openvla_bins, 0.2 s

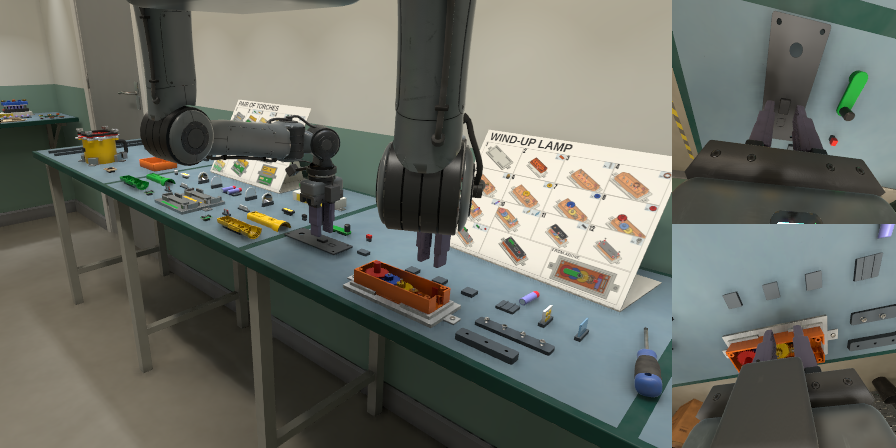R 183 63 922, -1 94 34, 68 25 -69, 27. L -34 12 1156, -1 94 34, 70 -24 67, 28. Base. Camera 1245, 0 -94 -34

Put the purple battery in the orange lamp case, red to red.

164 135 124 128 131 130 74 128 128 128 128 128 128 76 128 128 128
